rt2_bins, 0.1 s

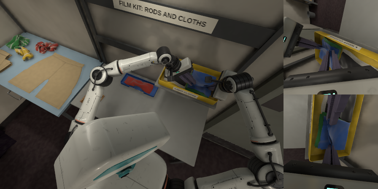R 589 -255 371, 49 7 -87, 87 0 49, 3. L 567 -147 386, 26 -65 -71, -26 66 -70, 11. Base. Camera 79 -79 973, 44 22 -87, 44 -90 -1

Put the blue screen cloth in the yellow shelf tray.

0 127 128 128 128 131 128 216 127 128 129 128 128 128 205 128 128 128
